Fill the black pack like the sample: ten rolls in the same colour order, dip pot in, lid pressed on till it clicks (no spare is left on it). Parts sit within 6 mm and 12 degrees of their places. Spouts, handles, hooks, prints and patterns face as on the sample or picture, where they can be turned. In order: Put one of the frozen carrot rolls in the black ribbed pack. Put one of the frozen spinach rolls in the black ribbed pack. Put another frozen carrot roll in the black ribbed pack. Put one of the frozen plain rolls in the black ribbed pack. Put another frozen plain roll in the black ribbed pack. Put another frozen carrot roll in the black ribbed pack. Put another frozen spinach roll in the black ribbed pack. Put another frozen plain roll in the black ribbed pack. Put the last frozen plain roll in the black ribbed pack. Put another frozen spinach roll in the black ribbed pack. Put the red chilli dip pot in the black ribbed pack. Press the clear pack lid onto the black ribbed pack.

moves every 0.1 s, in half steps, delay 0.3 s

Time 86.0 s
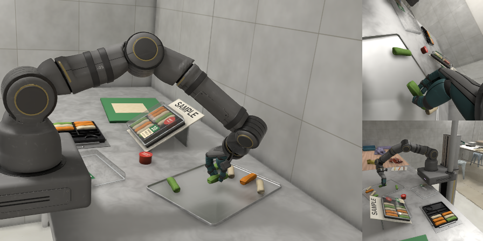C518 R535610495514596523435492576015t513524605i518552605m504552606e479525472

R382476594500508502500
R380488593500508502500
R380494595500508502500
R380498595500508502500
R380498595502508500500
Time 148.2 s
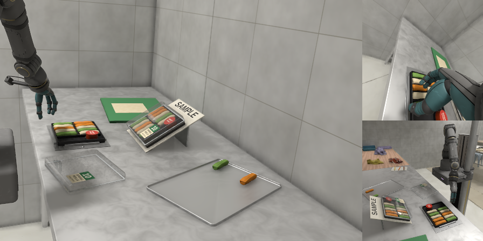C518 R386602564500600500524500597048t513509605i518569605m504569605e387500483

B457518500
B467514500
B477509500
B488504500
hold
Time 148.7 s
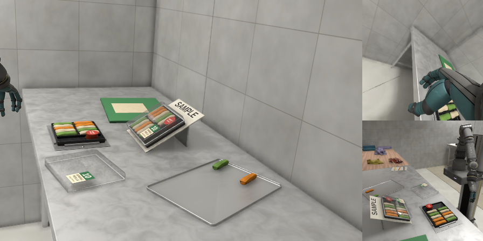C518 R360602563500600500524500597048t513509605i518569605m504569605e364500482

hold
hold
hold
hold
hold
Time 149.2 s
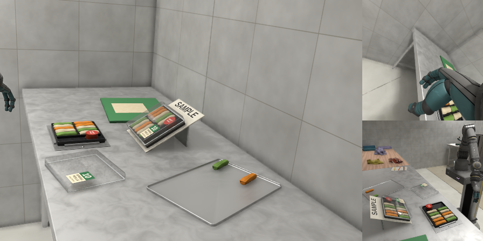C518 R356602563500600500524500597048t513509605i518569605m504569605e357500481

R522498494500502500500t500502500i500498500m500498500
R546500491500504500500t500507500i500493500m500493500
R580500484500510500500t500501500i500498500m500498500
R607500476500514500500t500506500i499497500m500499500
R627498469500520500500t500501500i500497500m500498500
R635498465500522500500t500504500i500495500m500495500
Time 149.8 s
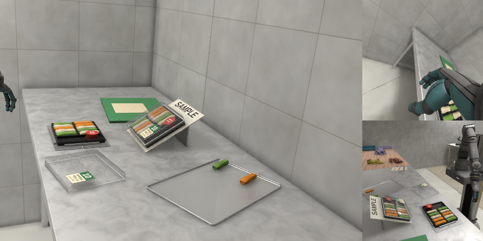C518 R359602563500600500525500597043t513511605i518567605m504567605e358500481

R637500459500524500500t500504500i500495500m500495500
R637500455500526500500t500505500i500496500m500495500
R635500445500528500500t500502500i500498500m500499500
R631500439500530500500t500506499i500495499m500498499
R626498429500532500500t500502500i500499500m500499500
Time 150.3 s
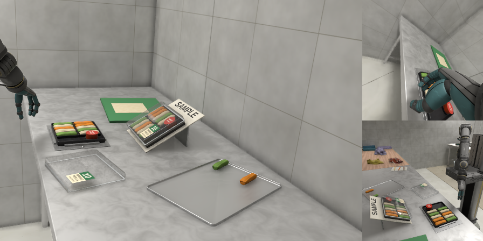C518 R382602558500600500536500593033t513516605i518561605m504562605e364499478

R622500421500532500500e510496488
R616498412500532500500i500502500e492496498
R608500404500530500500e488496502
R600500398500530500500
R594500392500530498500
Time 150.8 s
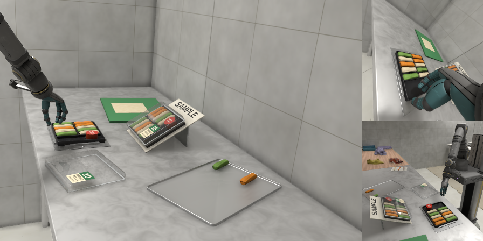C518 R408603546500600500555500584025t513521605i518557605m504559605e370499475

R590504388500528498500
R584508384500526498500
R578514384500524500500
R572522388500520500500
R558530409498516500500
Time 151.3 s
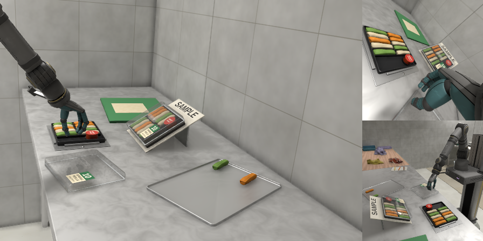C518 R428603526500600501571500571026t513520605i518559605m504559605e369498474

R541536435498510500500
R523528462
hold
hold
hold
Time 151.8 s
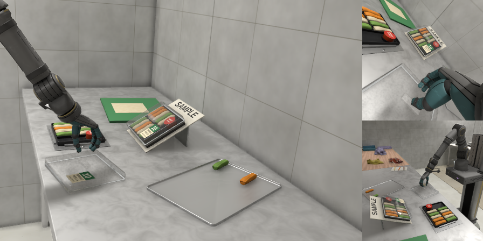C518 R442608506500600500580500560026t513520605i518559605m504559605e375501474

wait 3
R500500500
R498500502
hold
R500500500
hold
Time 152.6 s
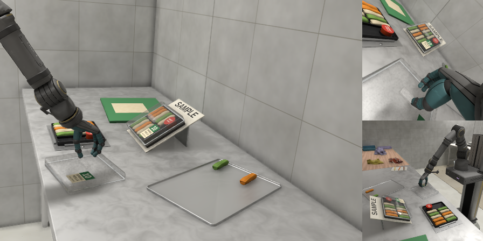C518 R443610504500600500580500560026t513520605i518559605m504559605e376502475

hold
R494512498
R488524498e493516528
R488534498
R494534498
R498524498
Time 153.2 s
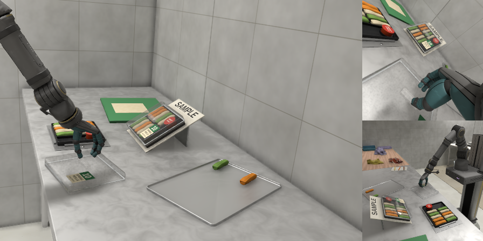C518 R442611504500600500580500560026t513520605i518559605m504559605e375503477

hold
hold
hold
hold
Rt500506500i500496500m500495500
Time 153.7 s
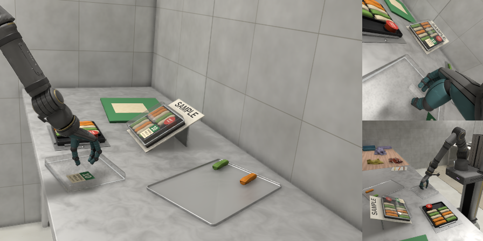C518 R441616504500600500580500560026t513520605i518559605m504559605e375506481

hold
Rt500506500i500496500m500495500
R502500500t500505500i500496500m500495500
Rt500505500i500496500m500495500
Rt500501499i500496500m500499499
Rt500503499i499500500m500499499
Rt500507498i500498499m500498499
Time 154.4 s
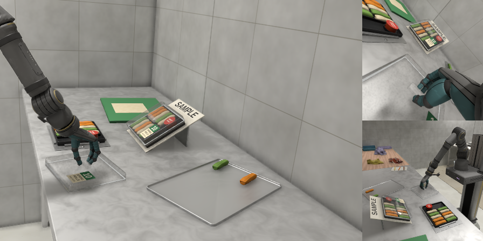C518 R441616504500600500580500560015t513526605i518554605m504553606e375506481

R500500498t501512497i500496498m500496499
Rt501513496i500493498m500495498
R500490498
R500472500
R496446508
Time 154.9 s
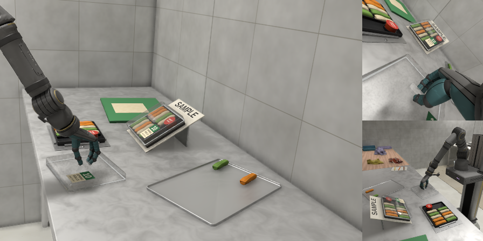C518 R441616504500600500580500560012t513528605i518552605m504552605e376506481

R490422522502502500500
R479418538
R473432553500504500500
R467454563
R464470573500504500500e505486464
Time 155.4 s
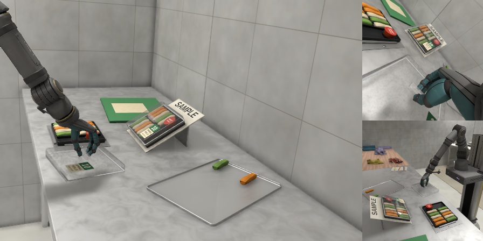C518 R440608506500600500580500560011t513529605i518552605m504552605e374501476

R458476591500506500500e517496474
R452480613500508500500e518504494
R447486629500510500500e513516524
R445492641502510500500e511528546
R451496643502512500500
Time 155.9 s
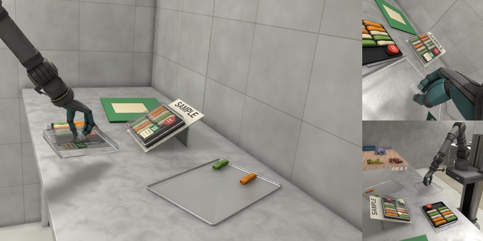C518 R433599520500600500582500557011t513529604i518552605m504552605e372496467

R457498645502512500500
R463500645500512500500
R469502645500510500500
R473504639502508500500
R477506626502506500500
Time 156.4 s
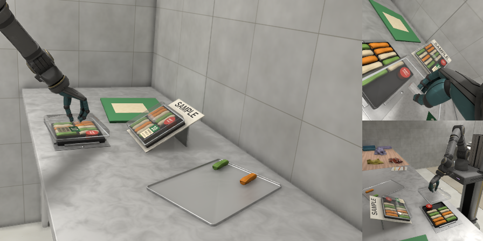C518 R423598548500600500586500550011t513529604i518552605m504552605e375501475

R484510602502504500500
R488512576502504500500
R493508546
R498504522
Rt500510497
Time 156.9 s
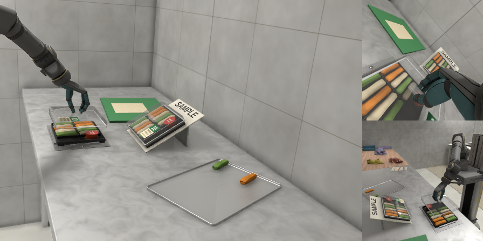C518 R417600575500600499589500545011t513529604i518552605m504552605e376519492

hold
hold
hold
hold
hold
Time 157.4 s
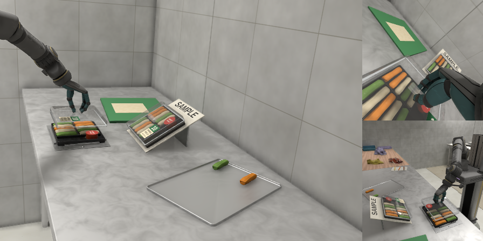C518 R417600578500600500589500545011t513528605i518552605m504552605e376521494

R502496498
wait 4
R500512498
R498528498
R496542496502502500500
R496546498
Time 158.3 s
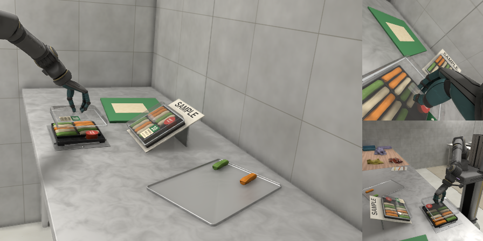C518 R417600578500600500589500545011t513528605i518552605m504552605e376521494

R498544496502502498500
R500538498502502498500
R500532498
R502524498
hold
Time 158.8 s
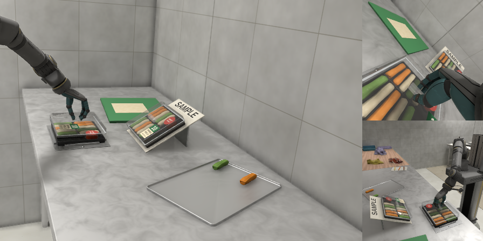C518 R416608577500600501590499544011t513528605i518552605m504552605e376524496

R502506498
hold
hold
hold
R500508498
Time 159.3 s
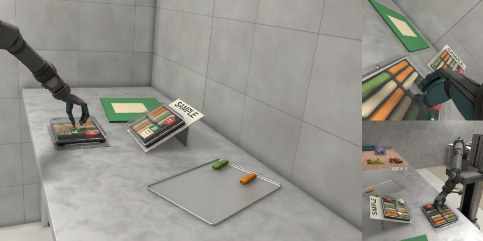C518 R417612577501600502590498544011t513528605i518552605m504552605e375526497

R500514498
R500520498
R500526498
R502530498
R502534498t501511497
R502536498
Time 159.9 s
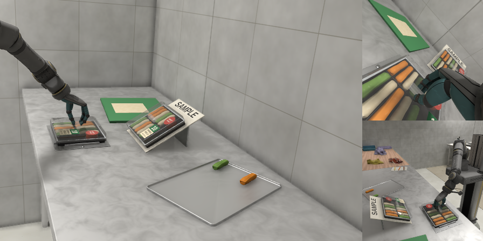C518 R416612577501600502590498544011t513529604i518552605m504552605e375527497

hold
hold
hold
hold
hold
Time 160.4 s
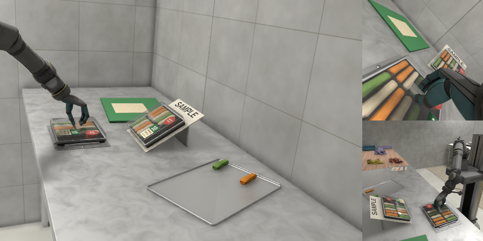C518 R416612577501600503590498544011t513529604i518552605m504552605e375527497

R502524498
R502514498
R502502498
R502494498
R500490498
R500486498
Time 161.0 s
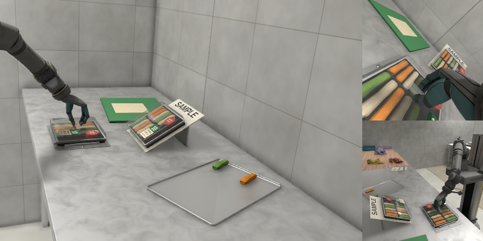C518 R416612577500600502590499544011t513529604i518552605m504552605e375527497

hold
hold
R502494500
hold
hold
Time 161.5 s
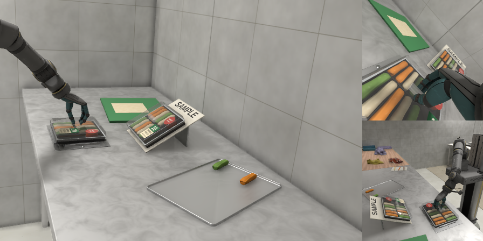C518 R416611577501600502590499544011t513529605i518552605m504552605e375525497

hold
hold
R500504498
R500508498
R500508498
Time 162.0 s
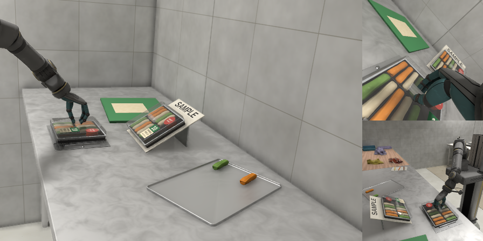C518 R417611577501600502590499544011t513528605i518552605m504552605e375525497

R502504498
hold
hold
Rt500506498i500497499m500498499
Rt500501500i500501500m500500501
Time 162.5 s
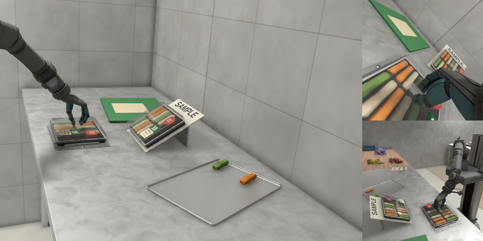C518 R417612577501600502590498544011t513528605i518552605m504552605e375526497

Rt500499500m500501500
Rt500498500i500502500m500502500
Rt500498500i500502500m500502499
R500500498t500497500i500503500m500503500
Rt500492500i500507500m500507500
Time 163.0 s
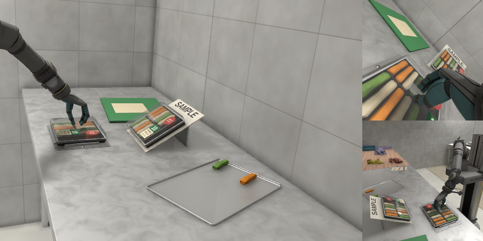C518 R417612577501600502590498544014t513527605i518554605m504553606e375526497

Ri500505500m500505500
hold
Rt500496499
hold
Rt500499500
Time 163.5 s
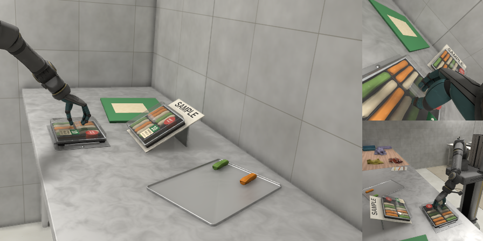C518 R417612577501600502590498544028t513520605i518560605m504560605e375526497

R502488498t500501500
R500468498e508484488
R494440496e504466480
R482412490
R466398485
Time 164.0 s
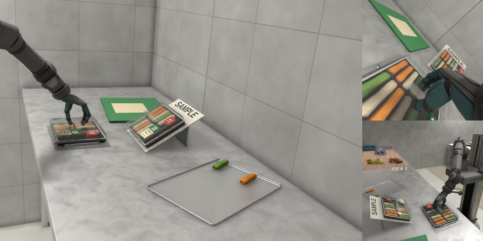C518 R417612577501600502590498544030t513518604i518560605m504560605e375526497

R452398477
R447414475
R451432475
R462454481
R478474488
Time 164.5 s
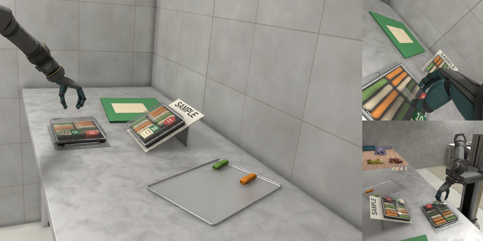C518 R411595575501600502590498544030t513518604i518560605m504560605e374516492

hold
hold
hold
R502498498
hold
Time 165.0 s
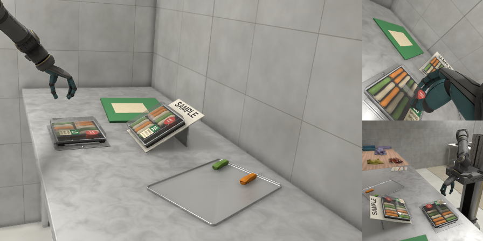C518 R405587572501600502590498544030t513518604i518560605m504560605e370508487

hold
hold
hold
hold
hold
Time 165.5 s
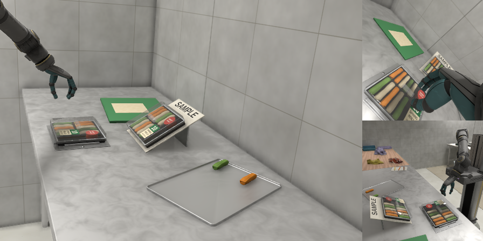C518 R405587572501600502590498544030t513518604i518560605m504560605e370508487

hold
hold
hold
hold
hold
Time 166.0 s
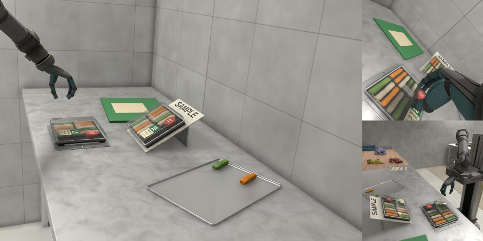C518 R405587572501600502590498544030t513518604i518560605m504560605e370508487

done
